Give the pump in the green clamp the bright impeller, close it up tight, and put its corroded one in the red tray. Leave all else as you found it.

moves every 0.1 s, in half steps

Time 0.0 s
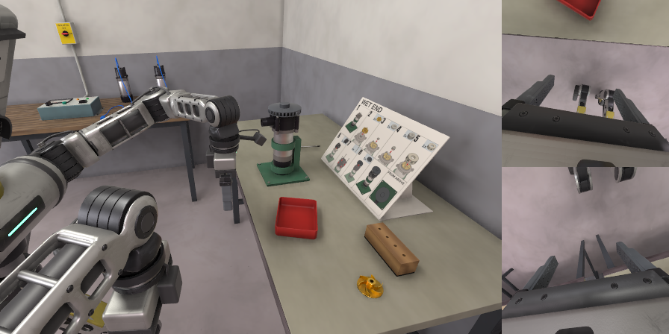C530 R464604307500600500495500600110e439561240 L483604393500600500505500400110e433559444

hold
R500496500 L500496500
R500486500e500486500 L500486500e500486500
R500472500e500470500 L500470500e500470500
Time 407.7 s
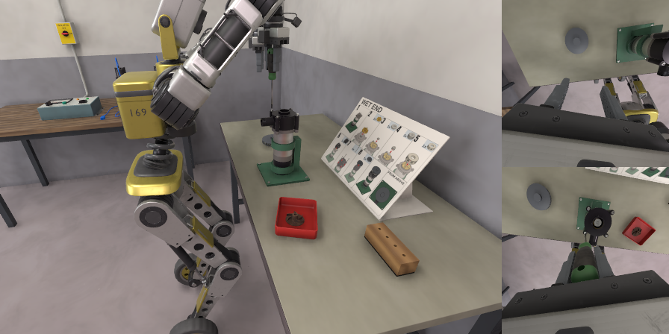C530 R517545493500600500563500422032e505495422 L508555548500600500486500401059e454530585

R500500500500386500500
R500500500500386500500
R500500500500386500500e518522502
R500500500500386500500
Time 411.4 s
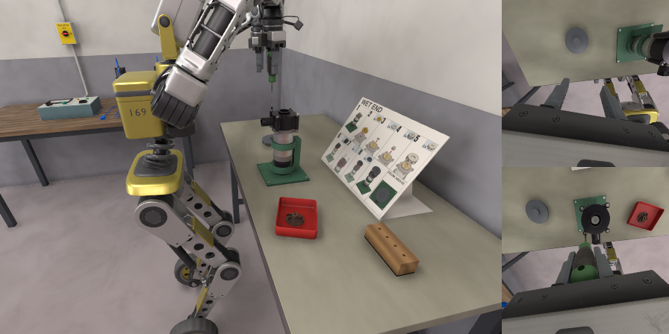C530 R517547494500600501520501402032e496489424 L508555548500600500486500401059e454530585

R501510502500616500500e469486515
R501510502500616500500e487494509
R501510502500614500500e496498505
R501510502500614500500e499500503
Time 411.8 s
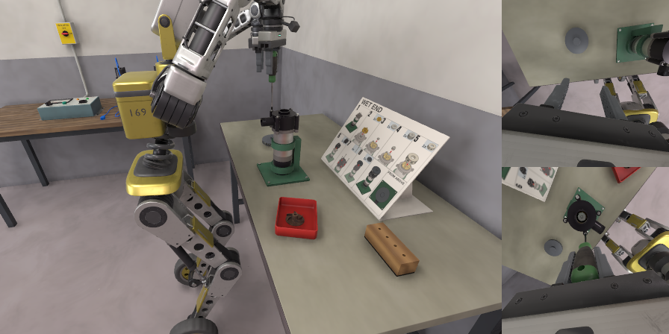C530 R517547494500600501439501421032e492486426 L508555548500600500486500401059e454530585

R501508502500608500500e501502502
R501498502500568500500e499500503
R500488500500516500500
R500486500500456500500
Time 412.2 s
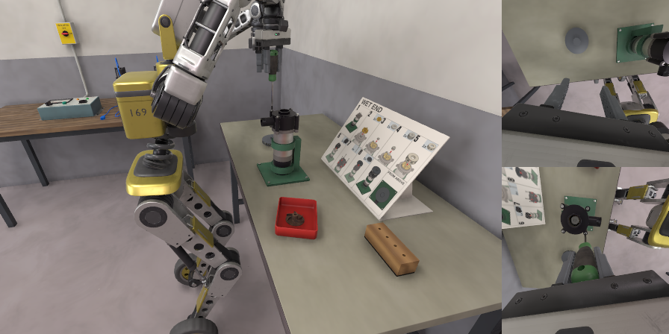C530 R517546494500600501416501446032e492486426 L508555548500600500486500401059e454530585

R499492498500410500500
R500498500500390500500
R500500500500388500500
R500500500500388500500
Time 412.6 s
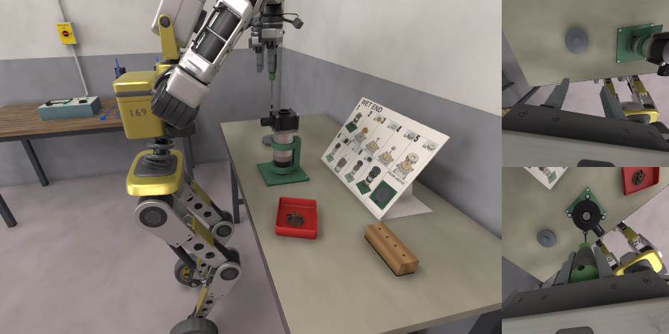C530 R517545494500600500482501402032e499491424 L508555548500600500486500401059e454530585

R500500500500388500500
R500500500500386500500e524522496
R500498500500386500500e515514497
R499498498500386500500
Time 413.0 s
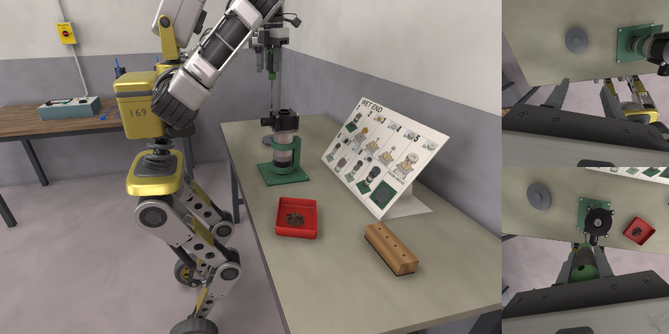C530 R517545494500600500563500423032e505495423 L508555548500600500486500401059e454530585

R502500499500386500500
R502502499500388500500
R500500500500388500500e520522501
R500500500500386500500
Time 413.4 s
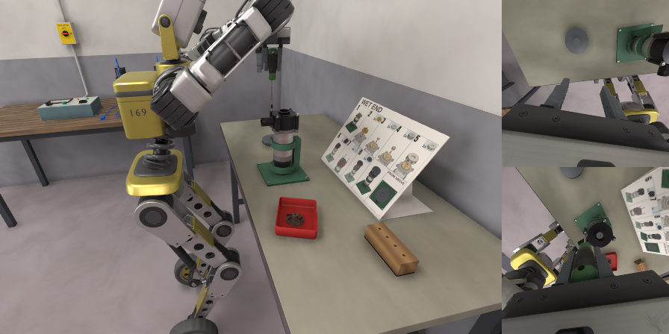C530 R517545494500600500600500498032e510501422 L508555548500600500486500401059e454530585

R500500500500386500500
R500500500500386500500
R500498500499386498500
R500500500499386498500e512518507
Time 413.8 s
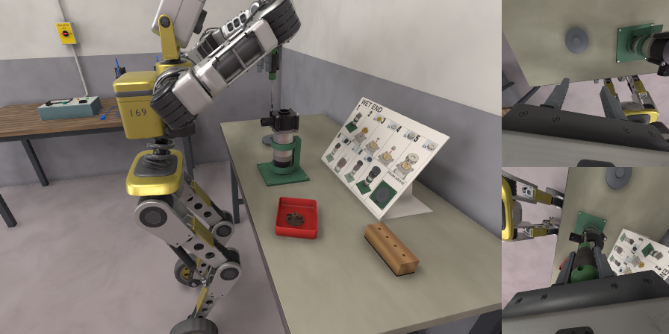C530 R518545494501600501567499575032e514507423 L508555548500600500486500401059e454530585

R501500502498386501500
R501500502498386501500e503508505
R500500500500388500500e501502502
R498498501500388500500e497496499
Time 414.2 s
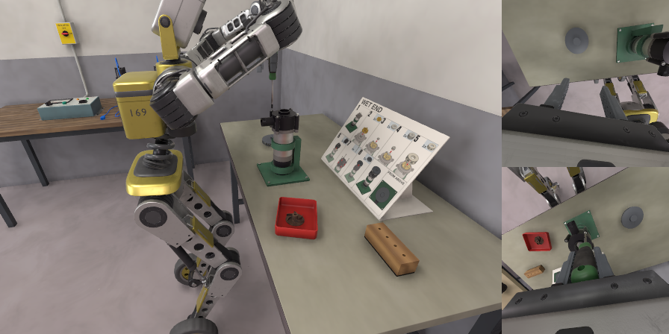C530 R518545494500600500498500600032e516509424 L508555548500600500486500401059e454530585

R500500500500394500500e498498501
R500500500500434500500
R500500500500476500500
hold
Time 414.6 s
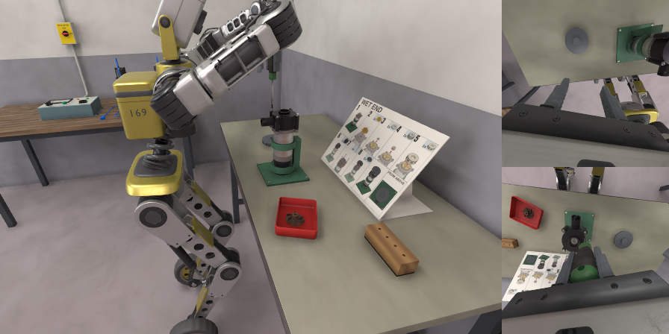C530 R518545494500600500449500586032e516509424 L508555548500600500486500401059e454530585

hold
R500512500
R500524500500508500500
R500520500500542500500
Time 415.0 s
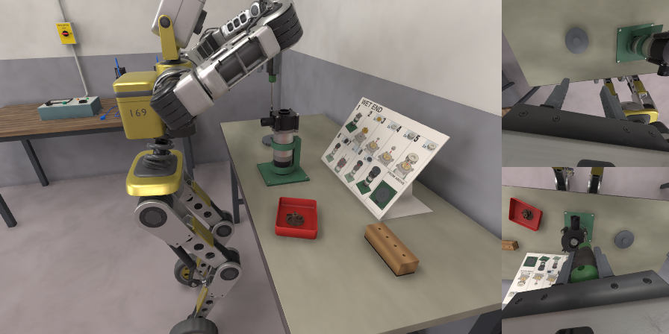C530 R518547494500600501454500589032e516510424 L508555548500600500486500401059e454530585

R500510500500580500500
R500510500500600500500
R500510500500604500500e487478494
R500510500500602500500e485476495
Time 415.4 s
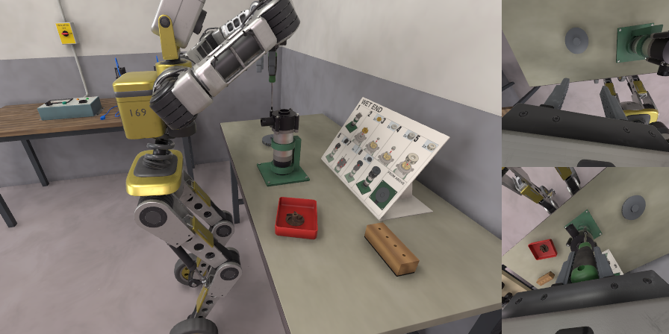C530 R517547494501600500525499597032e514506423 L508555548500600500486500401059e454530585

R502510499501602502500e485478495
R502510499501604502500
R500510500500600500500
R498510501498584501500
